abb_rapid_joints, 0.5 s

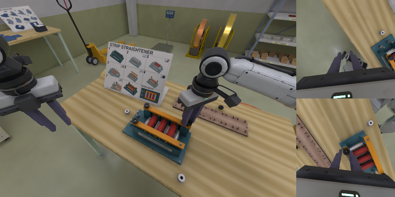R joints 79 35 -76 107 84 -100 42, 426 -131 118, -1 0 -100, -48 88 0, 30. L joints 109 79 -96 129 100 -98 -93, 329 329 177, 0 0 -100, 61 -80 0, 35. Torso joints 347. Base. Camera 150 8 517, 70 7 -72, 10 -100 0
T_ROB_R: MoveAbsJ [79.2,35.2,-75.9,107.2,84.4,-100.2,41.7], vmax, fine, tool0;
T_ROB_R: g_MoveTo 29.9;
T_ROB_L: MoveAbsJ [108.8,79.4,-96.2,128.7,100.4,-97.5,-93.0], vmax, fine, tool0;
T_ROB_L: g_MoveTo 35.3;
Set_torso [346.6];
Set_base [0.0,0.0,0.0];

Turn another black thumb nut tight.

T_ROB_R: MoveAbsJ [78.8,35.8,-75.7,111.4,84.1,-100.7,44.4], vmax, fine, tool0;
T_ROB_R: g_MoveTo 29.5;
T_ROB_L: MoveAbsJ [108.8,79.7,-96.2,128.7,100.4,-97.5,-93.2], vmax, fine, tool0;
Set_base [0.2,-0.1,0.0];
